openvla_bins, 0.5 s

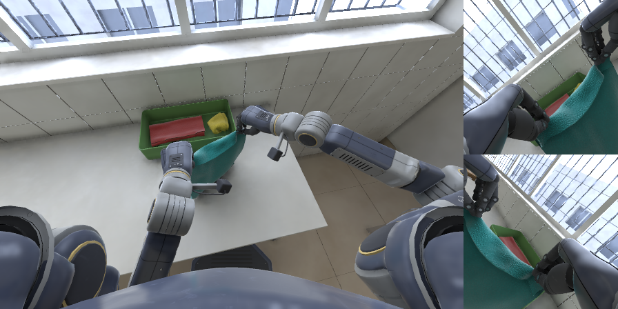R 29 -80 576, -36 23 90, -71 -69 -11, 0, tips 13 44 123, 21 48 125, 1 53 127, -13 47 121, -27 49 109. L -128 9 520, -8 8 99, 17 98 -7, 0, tips 13 -40 124, 21 -45 124, 5 -51 125, -13 -47 122, -28 -49 110. Base. Head 0 58. Camera 1485, 0 -53 -85

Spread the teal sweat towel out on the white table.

136 95 97 143 132 172 0 128 128 128 128 128 128 128 128 128 128 128 128 128 128 128 117 73 110 154 143 161 0 128 128 128 128 128 128 128 128 128 128 128 128 128 128 128 128 128 128 128 128
